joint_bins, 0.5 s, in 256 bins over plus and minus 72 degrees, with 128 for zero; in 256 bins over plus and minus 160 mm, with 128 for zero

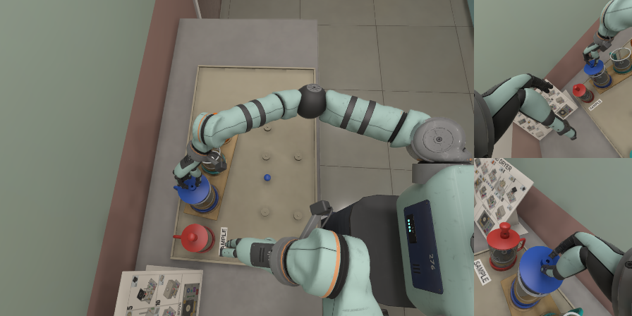R joints 76 42 -44 65 101 -76 40, 654 -130 1091, -9 32 -94, 94 34 2, 8, tips 14 26 104, 13 55 105, 5 37 54. L joints 136 51 -88 94 130 -99 102, 467 34 1310, 0 0 -100, -100 0 0, 81, tips 13 10 103, 18 -89 104, 3 -90 105. Torso joints 286. Base. Camera 462 37 1854, 8 -31 -95, -100 -7 -7

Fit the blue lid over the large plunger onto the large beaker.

124 127 128 129 125 132 126 0 126 128 128 128 128 128 128 128 128 128 128 128 128 128 128 128 255 128 128 128 128 128 128 128 128 128 128 128 128 128
